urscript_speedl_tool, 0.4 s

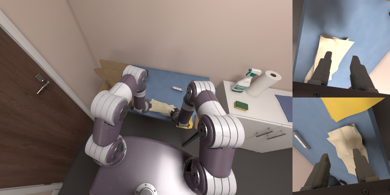R 217 796 404, 2 76 65, -48 58 -66, 46. L 17 782 465, 26 80 55, -1 -56 83, 38. Base. Camera 1678, 0 82 57, 100 0 0

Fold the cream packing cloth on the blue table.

speedl(in_tool([-0.014, -0.025, 0.003, -0.37, 0.26, 0.51]), a=5) # right
rq_move(114) # right
speedl(in_tool([0.017, 0.048, -0.015, 0.54, 0.30, -0.33]), a=5) # left
rq_move(144) # left
set_base([0.000, 0.000, 0.000])
